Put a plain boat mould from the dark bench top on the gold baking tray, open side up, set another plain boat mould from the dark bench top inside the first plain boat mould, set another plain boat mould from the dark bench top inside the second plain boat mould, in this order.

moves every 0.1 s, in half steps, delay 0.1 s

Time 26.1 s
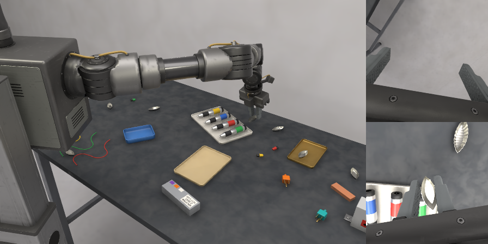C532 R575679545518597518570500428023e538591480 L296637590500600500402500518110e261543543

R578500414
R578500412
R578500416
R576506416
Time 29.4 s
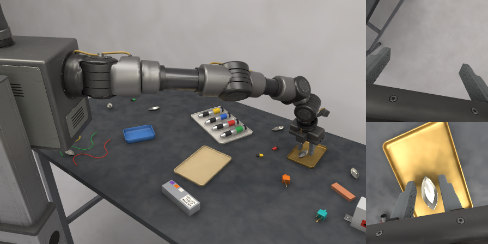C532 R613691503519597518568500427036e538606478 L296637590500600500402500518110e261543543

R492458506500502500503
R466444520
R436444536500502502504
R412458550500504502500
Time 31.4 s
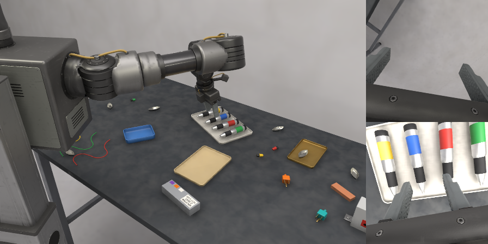C532 R527679557522597514551501414049e534589493 L296637590500600500402500518110e261543543

R398500562498508500500e442482606
R398500562500508500500e434480604
R396498564500508500500e426476600
R398498562500506500500e422480592
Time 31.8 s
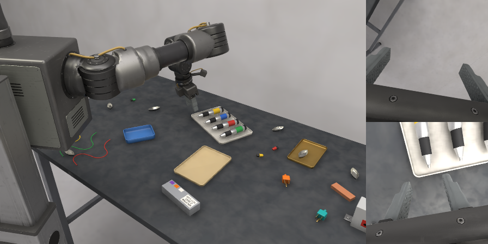C532 R506679569523597512546500411049e523586514 L296637590500600500402500518110e262543544

R398498562500506500500
R398502560500506500500
R398504564500506500500e404500578
R402518560500504500500e402500570
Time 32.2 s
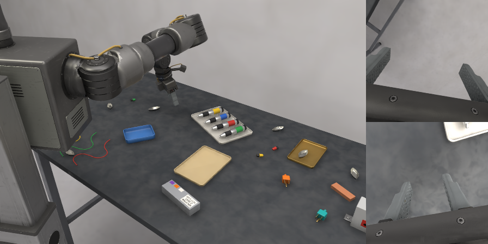C532 R485679582524597510542500409049e507585532 L296637590500600500402500518110e262543543

R412530554502504500500e406512560
R434540538
R462540524500502500500
R486526510
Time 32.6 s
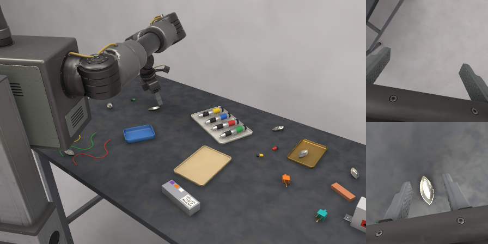C532 R469685592524596510539500408049e488587545 L295637590500600500402500518110e262543544

hold
hold
R500500498
hold
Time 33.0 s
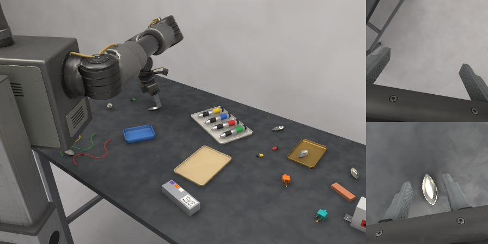C532 R468687593524597510539500408049e485590546 L296637590500600500402500519110e261543544

R500506500500500502492
R502516500
R502524498500500500490
R502524498
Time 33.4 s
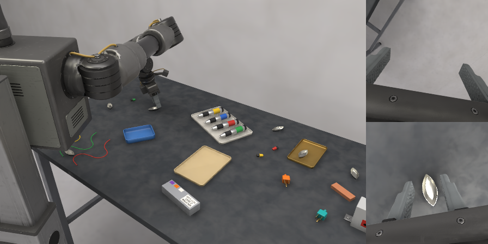C532 R469689593523597510539500408039e486591546 L296637590500600500402500518110e261543544

R500516500
R500508500
hold
hold
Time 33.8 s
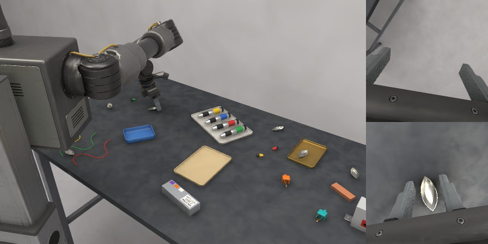C532 R469692593524597510539500408039e485593546 L295637590500600500402500518110e261543544

hold
R500498500500502500482
hold
hold
R500500500
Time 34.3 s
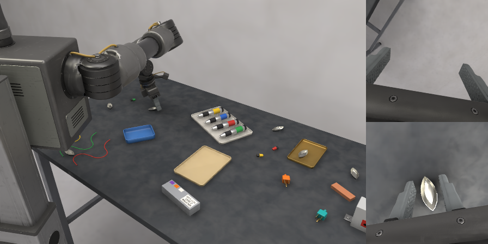C532 R469692593524597510538500408031e485593546 L296637590500600500402500518110e261543544

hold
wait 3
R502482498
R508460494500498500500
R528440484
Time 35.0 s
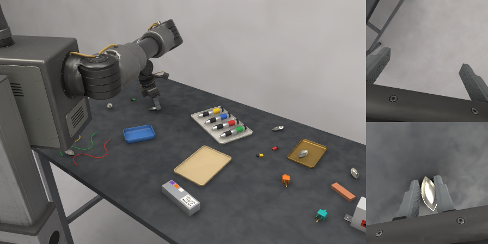C532 R469691592524597510538500408023e485593546 L296637590500600500402500518110e261543544

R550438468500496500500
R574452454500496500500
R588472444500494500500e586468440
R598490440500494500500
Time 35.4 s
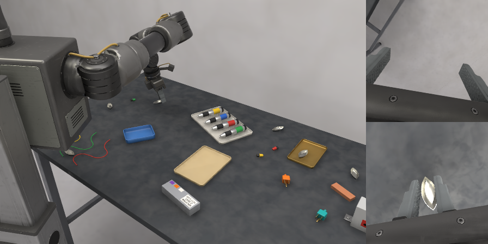C532 R477680587524597511541500409023e496584540 L295637590500600500402500518110e261543544

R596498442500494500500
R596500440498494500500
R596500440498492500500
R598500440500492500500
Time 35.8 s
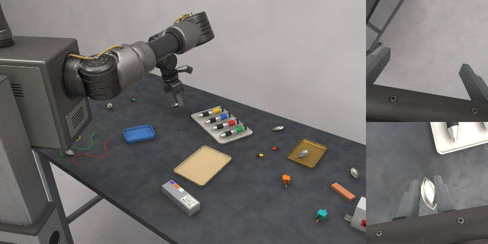C532 R497679575523597512545500410023e513582526 L296637590500600500402500519110e261543543

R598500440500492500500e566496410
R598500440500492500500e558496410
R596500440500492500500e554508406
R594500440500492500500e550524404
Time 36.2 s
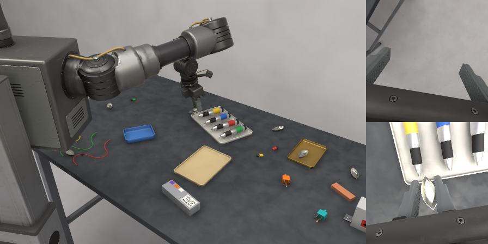C532 R517679563522597513550500413023e527581508 L296637590500600500402500518110e261543543

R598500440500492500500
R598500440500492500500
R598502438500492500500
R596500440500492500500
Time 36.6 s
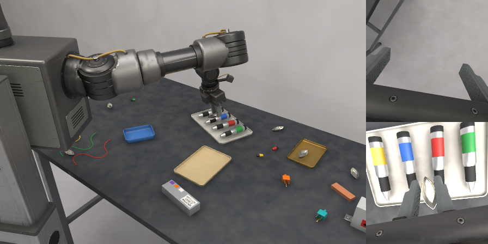C532 R536679551521597514555500416023e536585488 L296637590500600500402500518110e261543544

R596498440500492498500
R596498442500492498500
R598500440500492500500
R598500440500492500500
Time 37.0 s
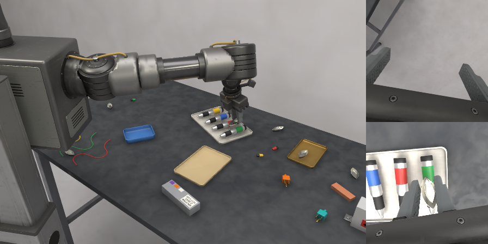C532 R556679539521597515560500420023e539588472 L296637590500600500402500518110e261543544

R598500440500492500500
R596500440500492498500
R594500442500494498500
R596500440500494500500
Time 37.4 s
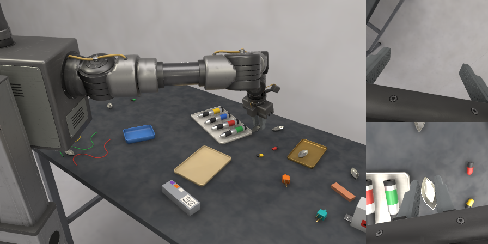C532 R576679526519597516564500423023e540591462 L296637590500600500402500518110e261543543

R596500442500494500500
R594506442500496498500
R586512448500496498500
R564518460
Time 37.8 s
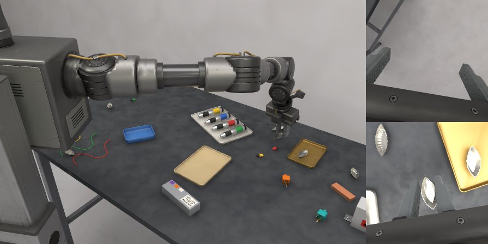C532 R595679514519597517567500426023e540592462 L296637590500600500402500518110e261543543

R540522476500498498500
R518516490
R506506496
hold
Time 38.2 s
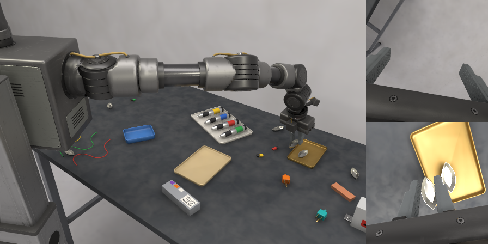C532 R605683508519597518568500427023e540594467 L296637590500600500402500518110e261543543

hold
R518506490496500504500
R534512480492502508500
R546518476492504510500
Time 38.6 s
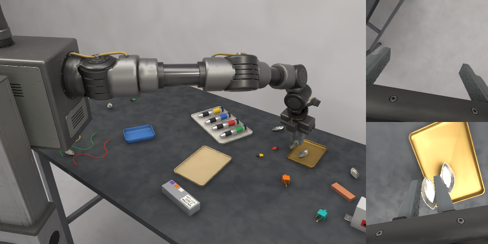C532 R606683507518597517568500427023e540595470 L296637590500600500402500519110e262543544

R542518482492502508500
R524518492492498506500
R506520494494498504500
R500518494
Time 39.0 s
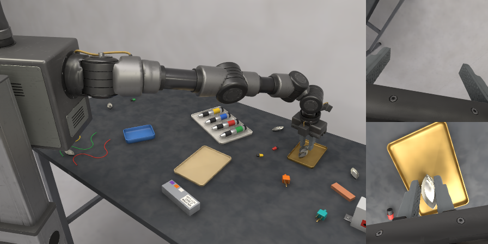C532 R613687504512599511568500426023e534612486 L296637591500600500402500519110e261543544

R500514496
R500510500
R500508500
R502504500
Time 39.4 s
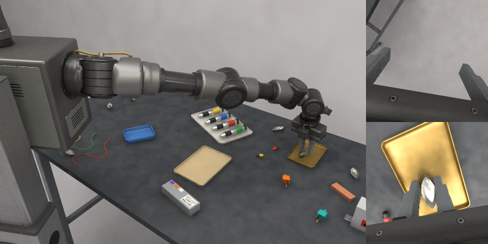C532 R613690503511599510568500427023e534614484 L296637590500600500402500518110e261543543

R502500498500500502500
hold
hold
hold
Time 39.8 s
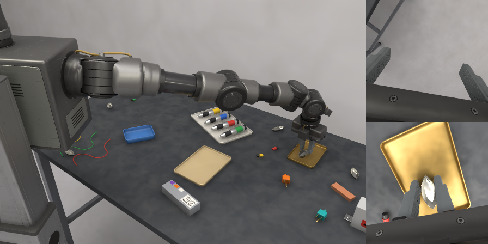C532 R613691503511599510568500427023e534616483 L296637590500600500402500518110e261543544

R500500500500500500513
hold
hold
hold
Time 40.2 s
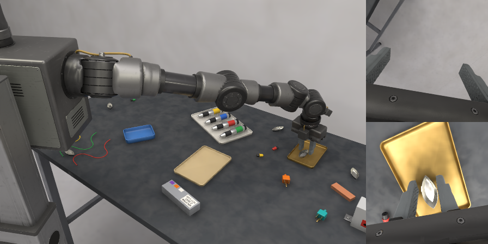C532 R613691503511599510568500427036e534616483 L296637590500600500402500518110e261543544

hold
hold
R500480500500500500504e502482510
R500458498500500500520e502462520
R492436494e506446522
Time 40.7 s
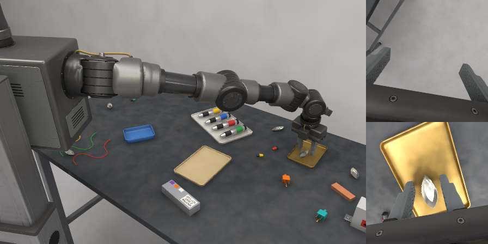C532 R613690503511599510568500427040e534615484 L296637590500600500402500518110e261543543

R484424486500500500516e510430514
R474420476500502500500e514416494
R464420468e520404460
R460432466e522418430
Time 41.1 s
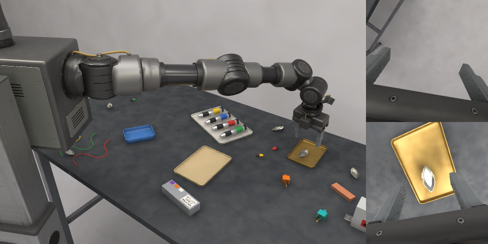C532 R612676501512599511567500426070e536602486 L296637590500600500402500518110e262543543

R464446472498498504500
R476468482
hold
hold
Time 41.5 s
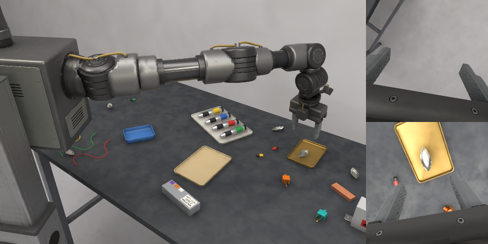C532 R605665496511599511568500426070e539589472 L296637590500600500402500518110e262543544

hold
hold
hold
hold
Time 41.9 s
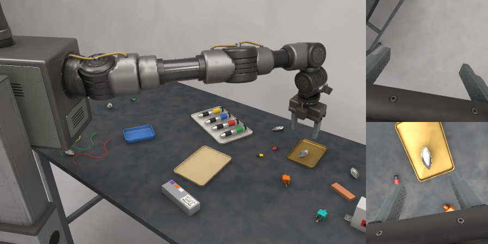C532 R605665496511599510568500426070e540589472 L296637590500600500402500518110e261543543

hold
R500498500
hold
hold
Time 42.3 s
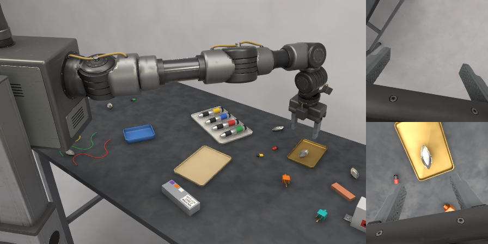C532 R605665496510599510568500426070e540589472 L296637590500600500402500518110e261543543

hold
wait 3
R498500500
hold
hold
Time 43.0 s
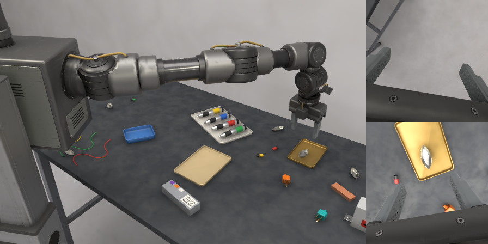C532 R605665496510599510568500426070e540589472 L296637590500600500402500518110e261543543

hold
hold
hold
hold
